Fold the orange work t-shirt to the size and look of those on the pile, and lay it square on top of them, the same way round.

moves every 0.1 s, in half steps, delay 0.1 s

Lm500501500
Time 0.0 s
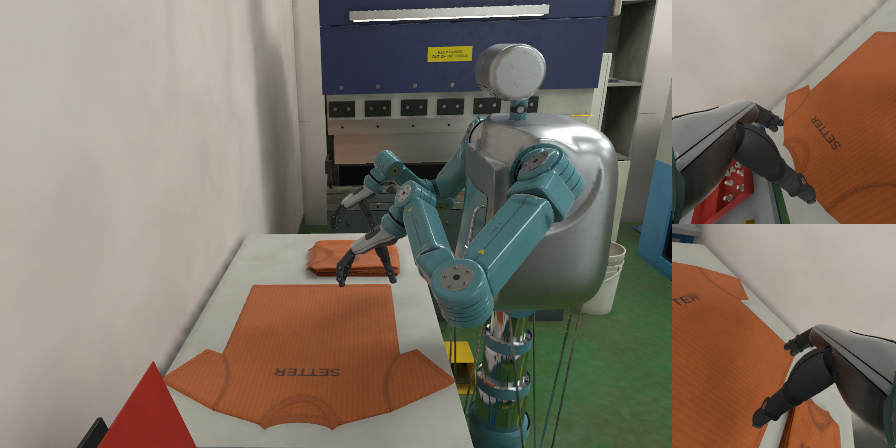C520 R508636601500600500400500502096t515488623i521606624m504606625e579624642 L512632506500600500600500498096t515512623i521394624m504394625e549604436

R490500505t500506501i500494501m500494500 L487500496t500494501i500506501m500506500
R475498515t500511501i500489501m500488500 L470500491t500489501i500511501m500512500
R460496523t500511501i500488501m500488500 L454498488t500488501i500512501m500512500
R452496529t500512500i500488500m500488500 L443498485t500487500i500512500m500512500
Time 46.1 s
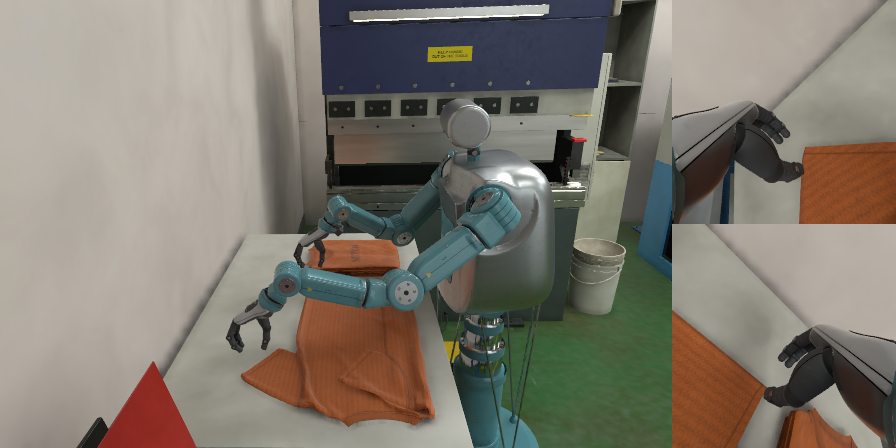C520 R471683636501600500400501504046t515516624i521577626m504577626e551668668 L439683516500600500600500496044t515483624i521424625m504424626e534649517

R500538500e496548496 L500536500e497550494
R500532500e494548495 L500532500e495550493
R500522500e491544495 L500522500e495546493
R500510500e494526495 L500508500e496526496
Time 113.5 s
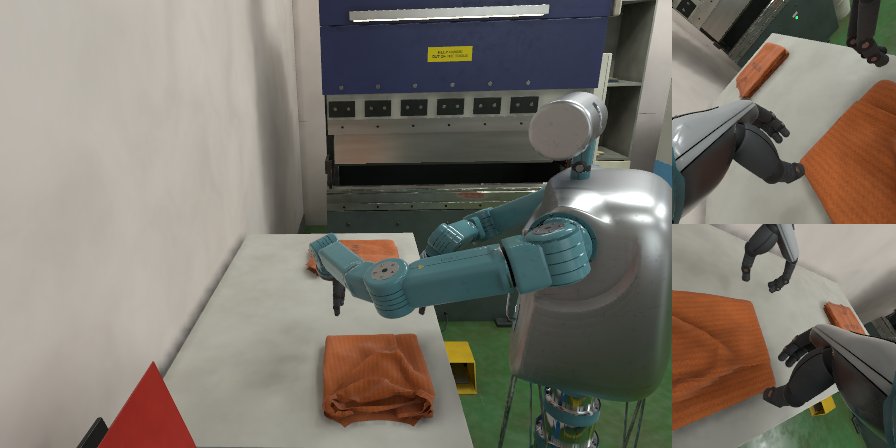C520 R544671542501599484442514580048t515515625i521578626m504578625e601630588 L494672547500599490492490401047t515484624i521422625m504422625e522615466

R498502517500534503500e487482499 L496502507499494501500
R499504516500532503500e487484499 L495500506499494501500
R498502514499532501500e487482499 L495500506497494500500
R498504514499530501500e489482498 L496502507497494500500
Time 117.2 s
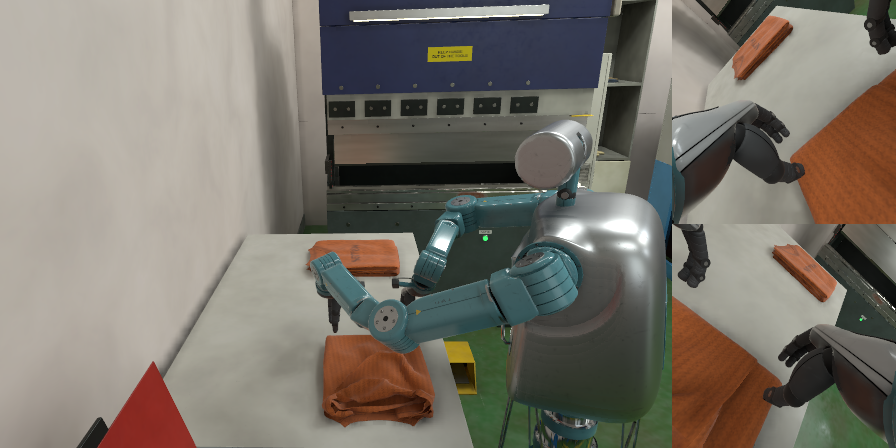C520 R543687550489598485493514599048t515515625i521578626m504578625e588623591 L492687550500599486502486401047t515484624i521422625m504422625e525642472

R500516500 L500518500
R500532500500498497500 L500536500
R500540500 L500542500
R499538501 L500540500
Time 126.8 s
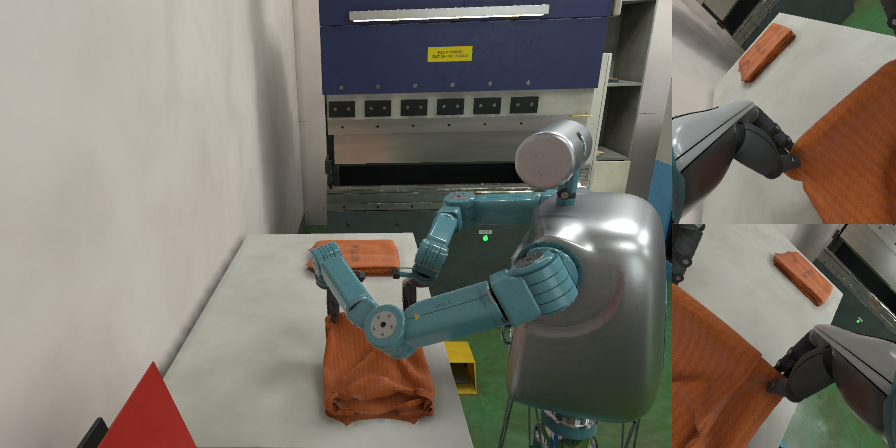C520 R542676543490598485493514599006t516525625i521547624m502547625e584616587 L491676543500599487502487401003t515473624i521454624m504456624e523641464

hold
hold
L500500500
hold
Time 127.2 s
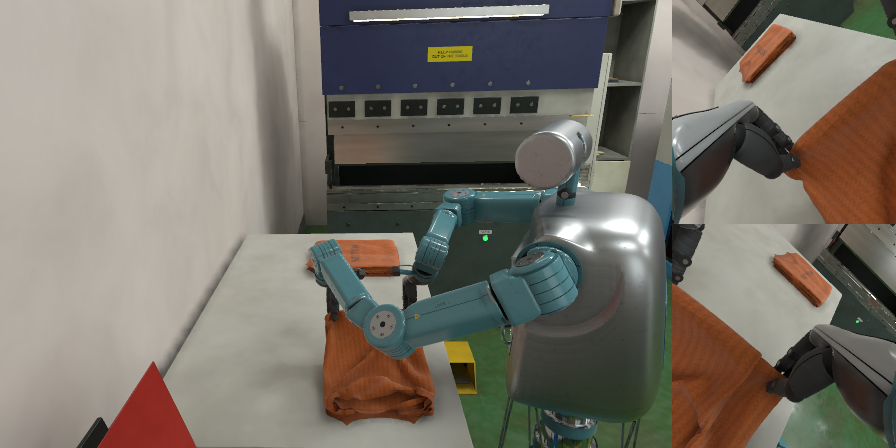C520 R542675543490598485493514599006t516525625i521547624m502547625e584615586 L492675542500599487502487401003t515473624i521454624m504456624e522641464

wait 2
R500490497e497488497 L498490496
R500478492e494474495 L498478490
R498468487e493460490 L499468486
R498464487500498500500e492452488 L498466485
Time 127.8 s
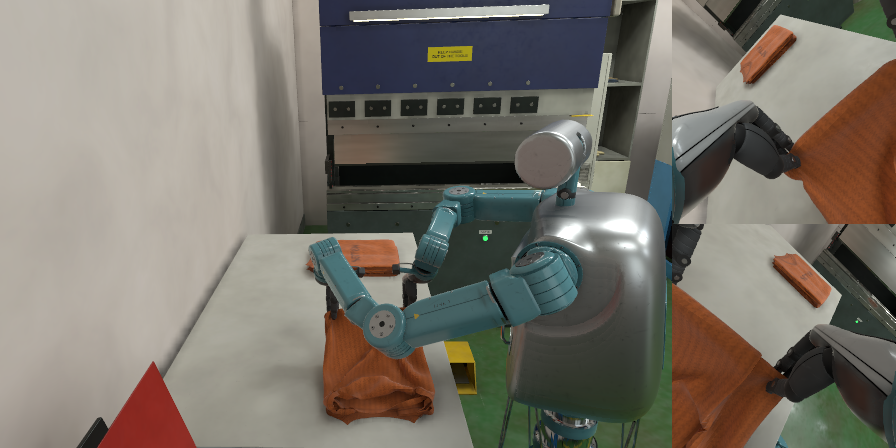C520 R542672542490598485493514599006t516525625i521547624m502547625e583610585 L491672541500599487502487401003t515473624i521454624m504456624e521639463

R498460487e495446490 L498462485500498500500
R498458487500498500500e497448489 L498458485
R498454487500498500500e500454492 L498454482499496499500
R498454487500496500500 L498454482
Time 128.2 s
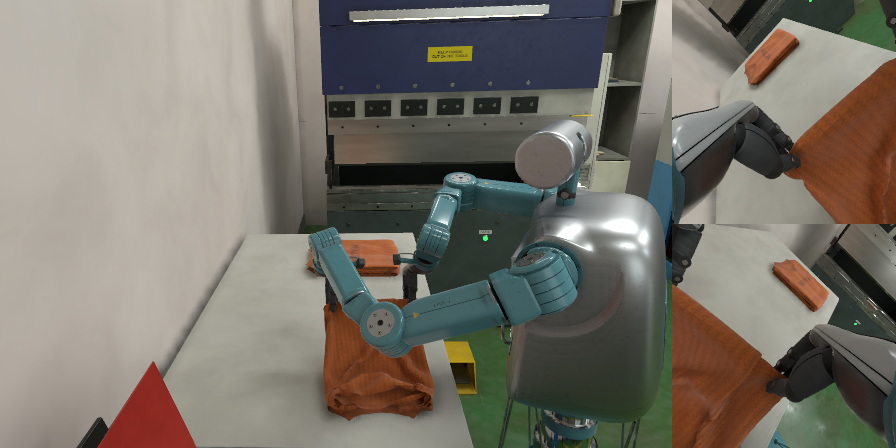C520 R542663539490598485491514599006t516525625i521547624m502547625e582600583 L491663537500599487503487401003t515473624i521454624m504456624e520636461

R497452489 L498454485500496500500
R497452492499496499500 L495452485500496500500
R497452492499496499500e504462493 L496452483500496500500
R495454493500496500500 L498454485500496500500
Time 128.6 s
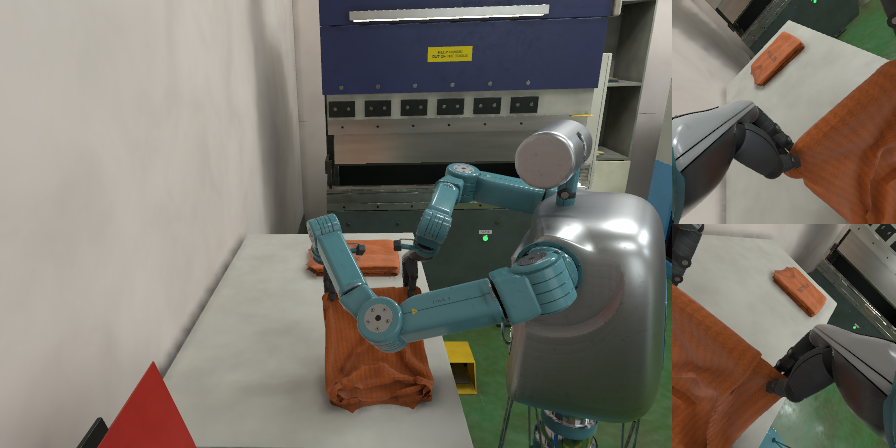C520 R541653537491598485489514598006t516525625i521547624m502547625e583593581 L490653534501599487506486401003t515473624i521454624m504456624e518632459

R495456493500494500500 L497456486500496500500
R496460496500494500500 L497458489500496500500
R496462499500496500500e505466494 L497462489499496499500
R499466499500496500500e511454491 L497466489499494499500
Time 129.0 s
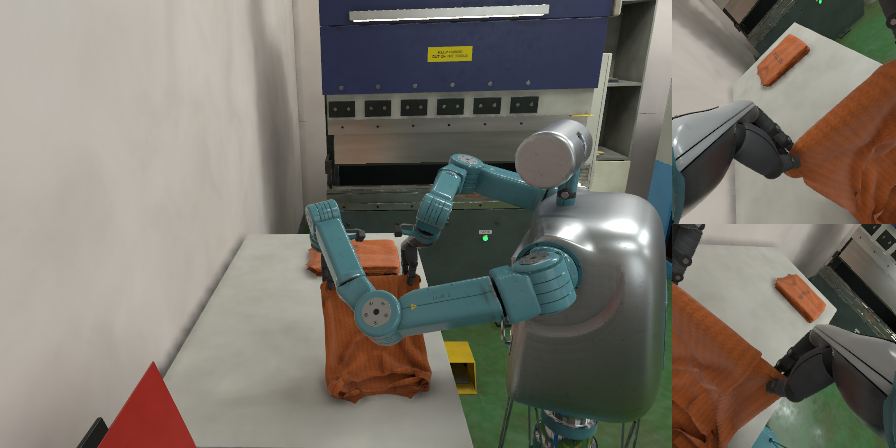C520 R540644535492598484485514598006t516525625i521547624m502547625e584587580 L490644531501599487509487401003t515473624i521454624m504456624e516627459

R499470499500496500500 L498470490
R499476499500496500500 L498476493500496500500
R497484500 L498484496
hold
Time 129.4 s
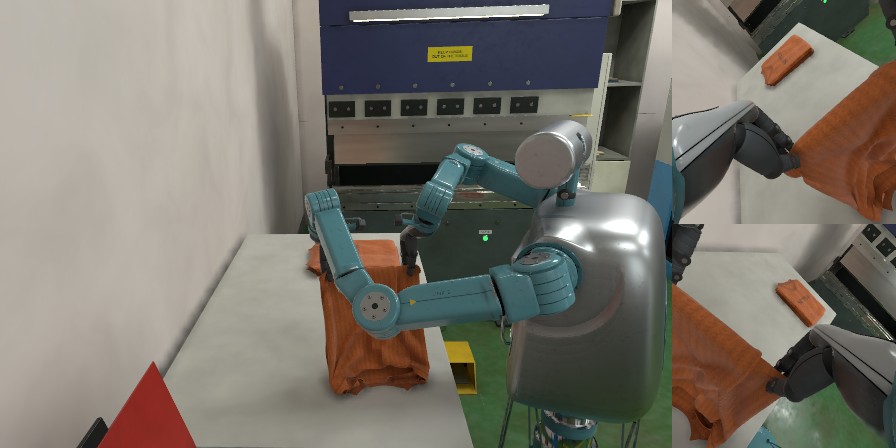C520 R540638535492598484482514597006t517525625i521547624m502547625e585582579 L489638529502599486512486402003t515473624i521454624m504456624e516625459

hold
hold
hold
hold
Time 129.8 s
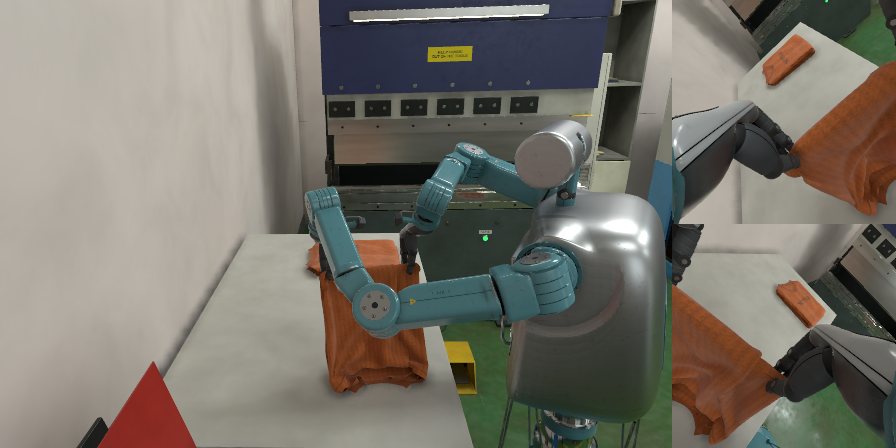C520 R540638535492598484482514597006t517525625i521547624m502547625e585582579 L489638529502599486512486402003t515473624i521454624m504456624e516625459

hold
R500498500 L500498500
R500490500e500502500 L500488500e501488499
R501476499501500501500e500498500 L501474501e506474500
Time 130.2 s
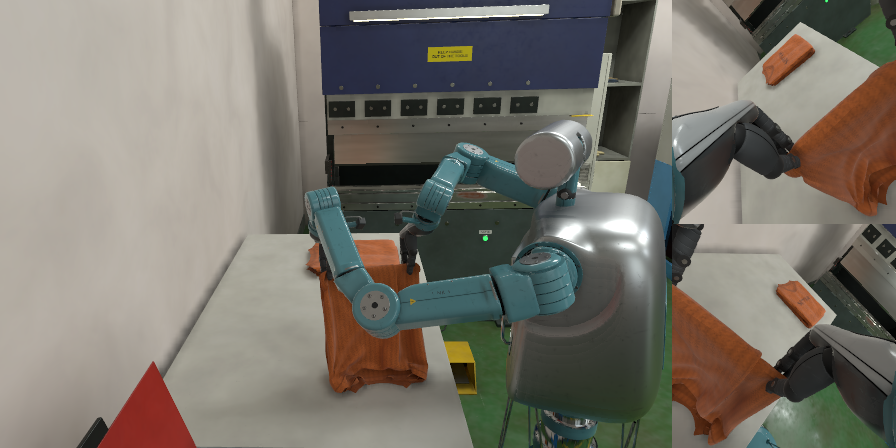C520 R540637535492598484482514597006t517525625i521547624m502547625e585582579 L489637529502599486512486402003t515473624i521454624m504456624e516624459

R501462499e501492499 L503462500501500501500e509462502
R503452500e504484498 L501452499e512456505
R503448500e504478498 L500446500e510450507
R500454500e506476497 L500454500e510452507
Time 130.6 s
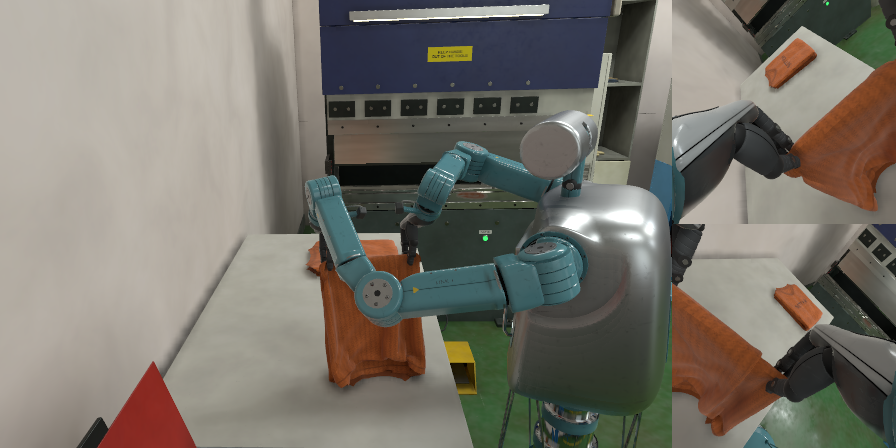C520 R540628535491598485482513597006t517525625i521547624m502547625e586578579 L490628529501599487512487402003t515473624i521454624m504456624e518615460

R499456499e504476496 L500458500e510454504
R500456500e504474496 L500458500e510454504
R500458500e506474497 L500458500e510454504
R500458500e506472497 L500458500e510454504
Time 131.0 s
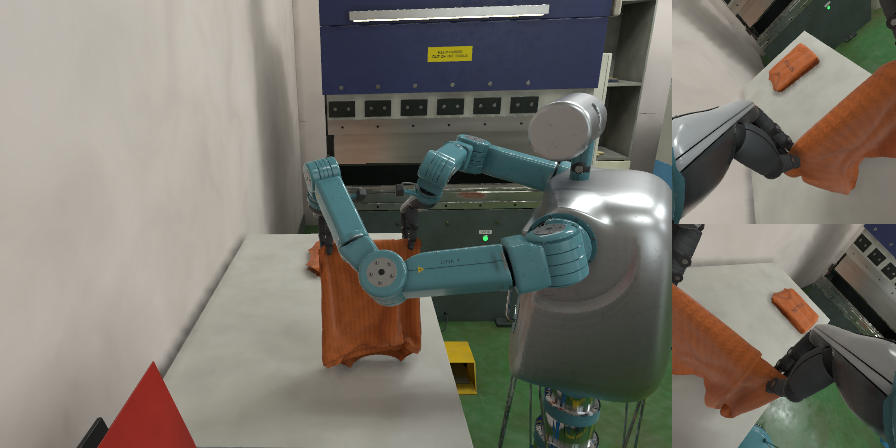C520 R540618535492598485482514597006t517525625i521547624m502547625e587573578 L490618529502599487512487402003t515473624i521454624m504456624e520605460

R500456500e506468497 L500456500e510452504
R500456500e507464495 L500456500e509452505
R500458500e506462497 L500458500e509454505
R500460500e506460497 L499460501e509454505
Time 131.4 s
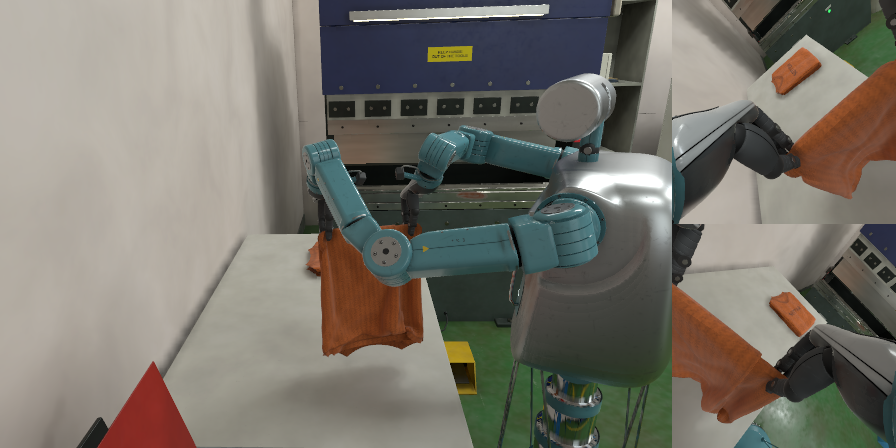C520 R540609535491598485482514597006t517525625i521547624m502547625e588565577 L490609529502599487512487402003t515473624i521454624m504456624e522594461

R499464501e506462497 L499466501e509458502
R499476501e504472498 L500476500e509470502
Le504488504
hold
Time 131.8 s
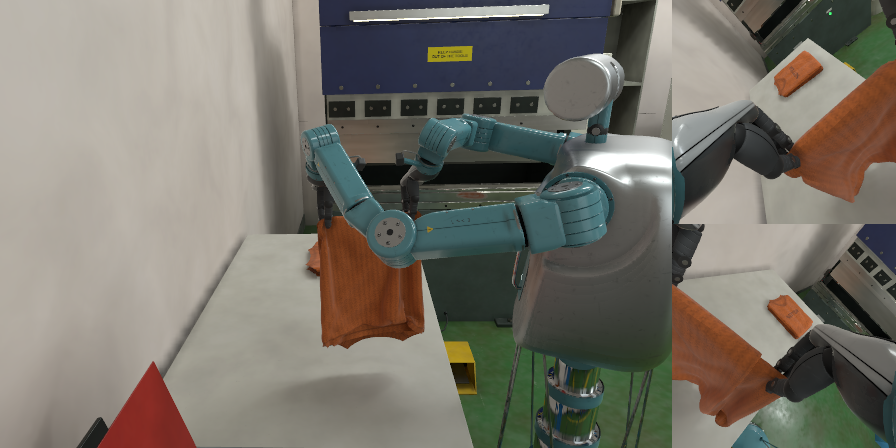C520 R540602535491598485482513597006t517525625i521547624m502547625e589559577 L490602529501599487512487402003t515473624i521454624m504456624e524588462

hold
hold
hold
L500498500
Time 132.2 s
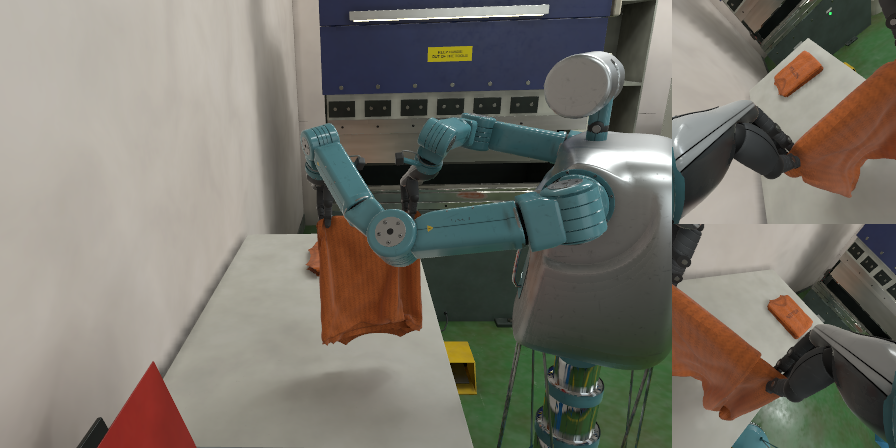C520 R540603535491598485482513597006t517525625i521547624m502547625e589560577 L489603529502599487512487402003t515473624i521454624m504456624e524589462

hold
R500498500499500499500
hold
R500500500
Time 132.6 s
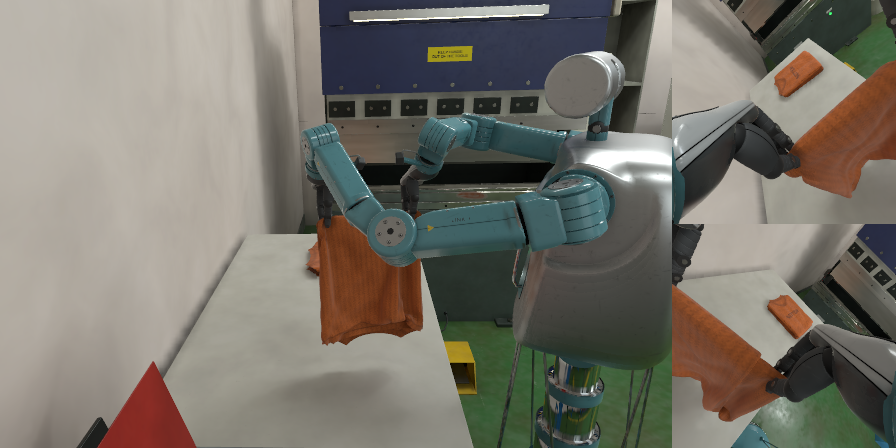C520 R540602535492598484482514597006t517525625i521547624m502547625e589560577 L489603529501599487512487402003t515473624i521454624m504456624e524588462

hold
hold
hold
hold
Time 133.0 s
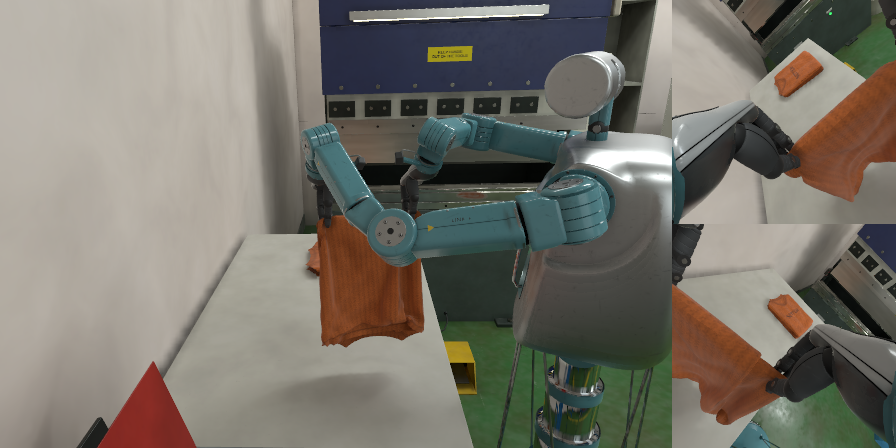C520 R540603535492598484482514597006t517525625i521547624m502547625e589560577 L489603529501599487512487402003t515473624i521454624m504456624e524588462

hold
hold
L500500500499500499500
hold
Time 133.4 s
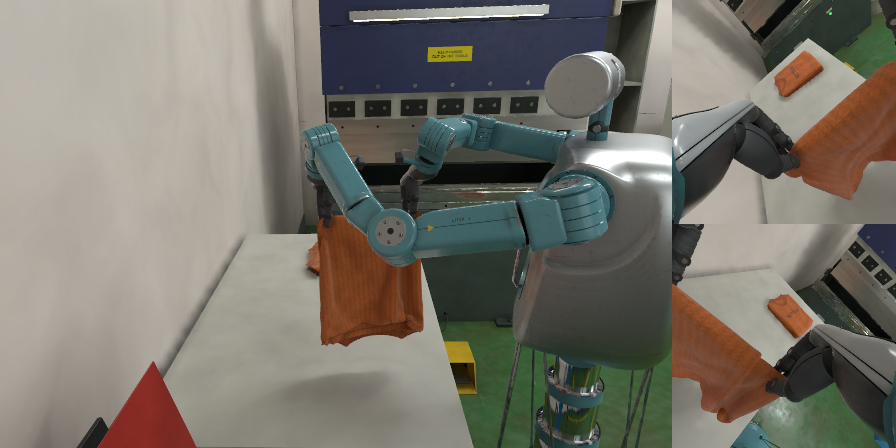C520 R540603535492598484482514597006t517525625i521547624m502547625e589560577 L489603529502599487512487402003t515473624i521454624m504456624e524588462

hold
hold
hold
hold
hold
